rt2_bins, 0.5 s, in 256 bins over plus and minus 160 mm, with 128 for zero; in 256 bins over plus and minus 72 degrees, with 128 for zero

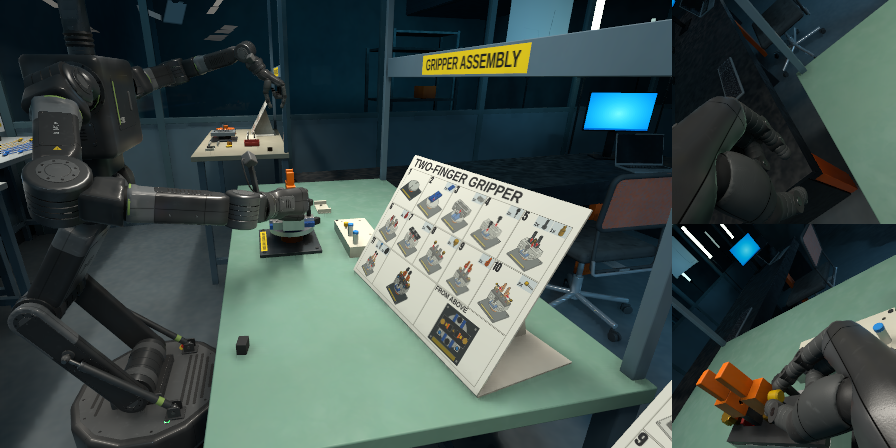R 500 -266 150, 6 97 -23, 100 -7 0, 1, tips 16 35 124, 17 57 126, 6 45 63, -10 43 56, -22 42 51. L 509 424 327, 0 1 -100, -100 0 0, 17, tips 15 -24 124, 16 -69 126, 7 -43 74, -10 -40 66, -21 -39 60. Base. Camera 422 -1213 429, 19 92 -35, 98 -20 0

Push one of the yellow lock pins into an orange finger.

0 128 128 128 128 128 128 244 126 114 132 126 142 133 128 128 128 128 128 128 128 128 128 128 128 128 128 128 128 211 128 128 128 128 128 128 128 128 128 128 128 128 128 128 128 128 128 128
